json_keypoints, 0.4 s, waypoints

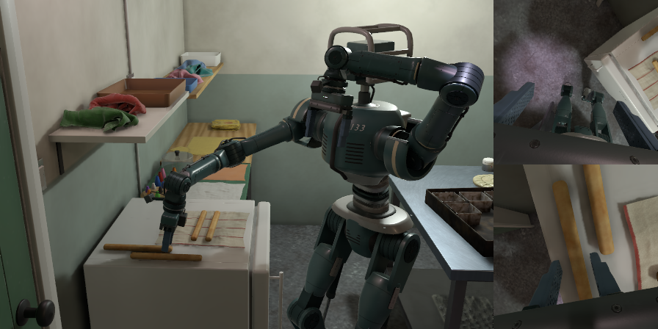R 644 -224 54, 16 -13 -98, -65 -76 -1, 40. L 344 142 432, 17 0 -99, 0 -100 0, 110. Base. Camera 1245 1020 773, -56 -76 -32, -81 59 0
{"right": {"points": [624.6, -208.6, 171.4, 663.6, -201.5, 54.3, 624.7, -247.1, 53.9]}, "left": {"points": [323.6, 141.8, 550.4, 343.8, 76.7, 432.2, 343.6, 206.7, 432.1]}, "base": [0.0, 0.0, 0.000]}

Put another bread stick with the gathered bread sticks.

{"right": {"points": [627.6, -209.5, 138.2, 666.7, -202.3, 21.0, 627.8, -247.9, 20.6]}}
